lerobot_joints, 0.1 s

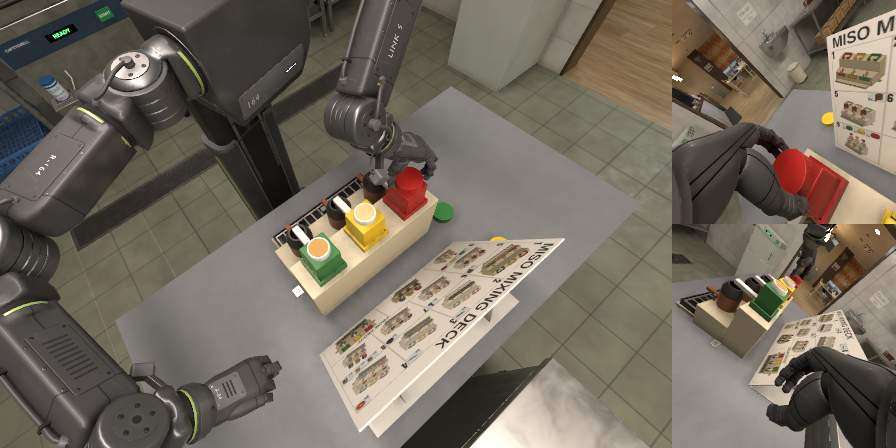R joints 81 83 -89 83 127 -72 -79, 448 -449 201, 0 0 -100, 34 94 0, 22, tips 13 22 104, 20 57 105, 6 56 105, -9 34 55, -18 33 50. L joints 124 -6 -126 99 101 -81 147, 459 -10 242, 0 0 -100, -57 -82 0, 56, tips 12 -5 105, 20 -73 105, 6 -73 105, -9 -34 56, -18 -32 50. Torso joints 750. Base. Camera 607 -358 750, -35 33 -88, 80 60 -10
{"right_j1.pos": 81.0, "right_j2.pos": 83.0, "right_j3.pos": -89.0, "right_j4.pos": 82.5, "right_j5.pos": 126.6, "right_j6.pos": -71.8, "right_j7.pos": -79.0, "right_grip.pos": 27, "right_thumb_x.pos": 13.0, "right_thumb_y.pos": 22.2, "right_thumb_z.pos": 104.2, "right_index_x.pos": 20.1, "right_index_y.pos": 56.6, "right_index_z.pos": 105.5, "right_middle_x.pos": 5.7, "right_middle_y.pos": 56.4, "right_middle_z.pos": 105.0, "right_ring_x.pos": -8.6, "right_ring_y.pos": 33.9, "right_ring_z.pos": 55.4, "right_little_x.pos": -17.8, "right_little_y.pos": 33.2, "right_little_z.pos": 49.9, "left_j1.pos": 124.3, "left_j2.pos": -6.3, "left_j3.pos": -125.9, "left_j4.pos": 99.1, "left_j5.pos": 101.5, "left_j6.pos": -81.3, "left_j7.pos": 146.6, "left_grip.pos": 69, "left_thumb_x.pos": 12.4, "left_thumb_y.pos": -5.0, "left_thumb_z.pos": 104.6, "left_index_x.pos": 20.5, "left_index_y.pos": -73.2, "left_index_z.pos": 105.4, "left_middle_x.pos": 5.7, "left_middle_y.pos": -73.4, "left_middle_z.pos": 105.2, "left_ring_x.pos": -8.5, "left_ring_y.pos": -33.7, "left_ring_z.pos": 55.7, "left_little_x.pos": -17.6, "left_little_y.pos": -32.5, "left_little_z.pos": 50.2, "t1.pos": 749.6, "forward.pos": 0.0, "left.pos": 0.0, "turn_left.pos": 0.0}

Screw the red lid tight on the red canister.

{"right_j1.pos": 81.0, "right_j2.pos": 83.0, "right_j3.pos": -89.0, "right_j4.pos": 82.4, "right_j5.pos": 126.7, "right_j6.pos": -71.8, "right_j7.pos": -79.1, "right_grip.pos": 27, "right_thumb_x.pos": 12.9, "right_thumb_y.pos": 22.3, "right_thumb_z.pos": 104.2, "right_index_x.pos": 20.0, "right_index_y.pos": 57.3, "right_index_z.pos": 105.5, "right_middle_x.pos": 5.7, "right_middle_y.pos": 56.3, "right_middle_z.pos": 105.0, "right_ring_x.pos": -8.7, "right_ring_y.pos": 34.0, "right_ring_z.pos": 55.0, "right_little_x.pos": -18.3, "right_little_y.pos": 33.2, "right_little_z.pos": 49.4, "left_j1.pos": 124.3, "left_j2.pos": -6.3, "left_j3.pos": -126.0, "left_j4.pos": 99.4, "left_j5.pos": 101.0, "left_j6.pos": -80.9, "left_j7.pos": 146.2, "left_grip.pos": 68, "left_thumb_x.pos": 12.4, "left_thumb_y.pos": -6.2, "left_thumb_z.pos": 104.6, "left_index_x.pos": 20.0, "left_index_y.pos": -72.1, "left_index_z.pos": 105.4, "left_middle_x.pos": 5.7, "left_middle_y.pos": -72.3, "left_middle_z.pos": 105.2, "left_ring_x.pos": -8.6, "left_ring_y.pos": -33.6, "left_ring_z.pos": 55.2, "left_little_x.pos": -17.3, "left_little_y.pos": -32.5, "left_little_z.pos": 50.4, "t1.pos": 749.6, "forward.pos": 0.1, "left.pos": 0.0, "turn_left.pos": 0.0}
